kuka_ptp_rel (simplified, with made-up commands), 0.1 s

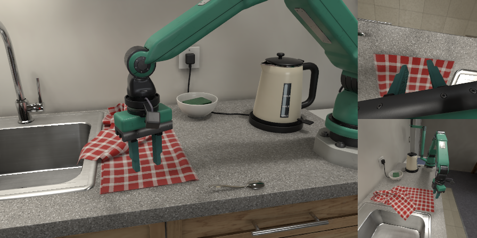R joints -50 44 77 59 74, 358 433 72, -1 -1 -100, 40 91 -1, 40. Camera -6 842 400, 52 -76 -38, -83 -56 -1

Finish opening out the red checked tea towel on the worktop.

PTP_REL {A1 0.48, A2 3.37, A3 -5.91, A4 2.54, A5 3.57}
